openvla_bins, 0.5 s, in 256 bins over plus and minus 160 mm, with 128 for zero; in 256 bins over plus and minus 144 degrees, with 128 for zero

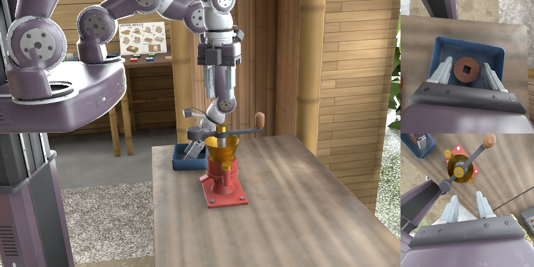R 49 -99 984, 4 94 34, 91 11 -40, 42. L -38 75 1330, -53 79 31, 3 -35 94, 68. Base. Camera 552, -5 -94 -35

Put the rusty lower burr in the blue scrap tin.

128 128 128 128 128 128 113 125 92 115 128 128 128 185 128 128 128
